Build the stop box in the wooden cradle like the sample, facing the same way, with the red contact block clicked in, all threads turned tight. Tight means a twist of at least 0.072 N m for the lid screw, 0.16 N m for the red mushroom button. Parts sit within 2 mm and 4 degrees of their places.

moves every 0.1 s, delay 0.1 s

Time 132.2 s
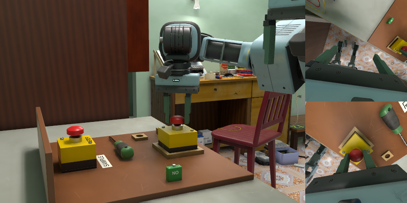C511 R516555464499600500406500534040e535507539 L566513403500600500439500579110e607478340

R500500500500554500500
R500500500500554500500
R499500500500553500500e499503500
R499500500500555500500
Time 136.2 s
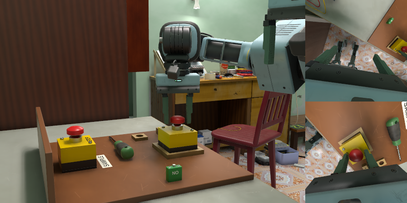C511 R516555464500600499400500495049e535507539 L566513403500600500439500579110e607478340

R500500500500500501486
hold
hold
hold
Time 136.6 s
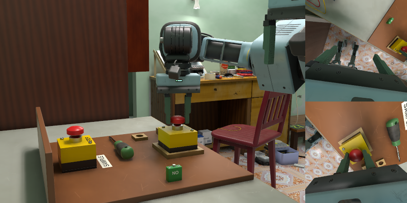C511 R516555464499600499400499494039e535507539 L566513403500600500439500579110e607478340

R500500500500504500500
R500500500500522500500
R500500500500542500500
R500500500500552500500
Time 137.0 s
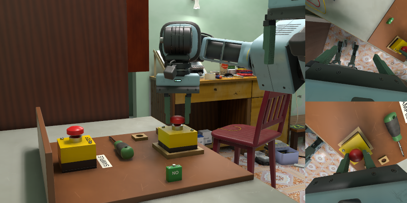C511 R516555464499600500401499515040e535507539 L566513403500600500439500579110e607478340

R500500500500554500500e499503500
R500500500500554500500
R500500500500555500500
R500500500500553500500
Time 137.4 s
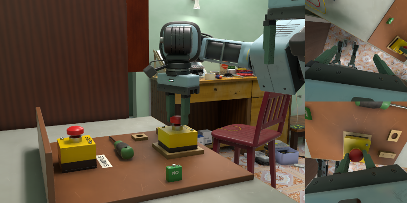C511 R516555464499600500441500581040e534508539 L566513403500600500439500579110e607478340

R499500500500554500500
R499500500500555500500
R499500501500554500500
R500500501500554500500
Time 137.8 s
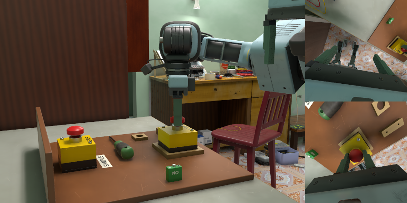C511 R516555464499600500515500599040e534507539 L566513403500600500439500579110e607478340

R500500501500555500500
R500500501500553500500
R500500501500554500500
R500500500500554500500
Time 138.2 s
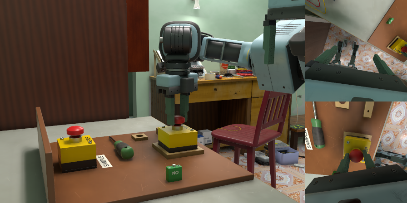C511 R516555464499600500580501560040e535507539 L566513403500600500439500579110e607478340

R500500500500552500500
R500500500500533500500
hold
hold
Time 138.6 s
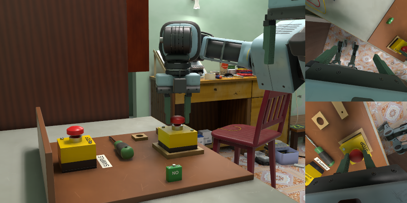C511 R516555464499600500600501507039e535506539 L566513403500600500439500579110e607478340

hold
R500500500500501500510
hold
hold
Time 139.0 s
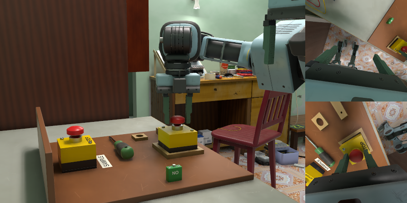C511 R516555464499600500600501506049e535506539 L566513403500600500439500579110e607478340

hold
R500494500
R500484500e499497498
R504473500500500500540e500494499
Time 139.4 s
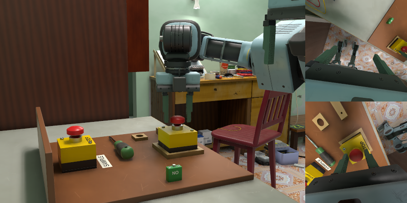C511 R516553464499600500600501505049e535506539 L566513403500600500439500579110e607478340

R512466502500500500540e501493499
R515466503500500500540
R514475503500500500540
R511482502500500500531
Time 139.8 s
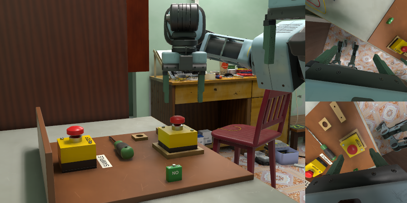C511 R521539465499600500600501506086e535503539 L566513403500600500439500579110e607478340

R510484502e505487501
R510485502e509480503
R511485502e511478504
R512487503e512480504
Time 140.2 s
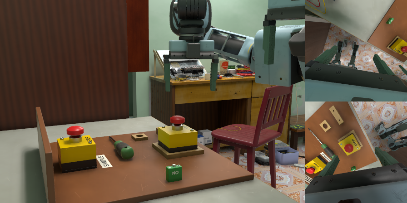C511 R525533466499600500600501505110e537498540 L566513403500600500439500579110e607479340

R508492502e508488503
Re503495501
hold
hold
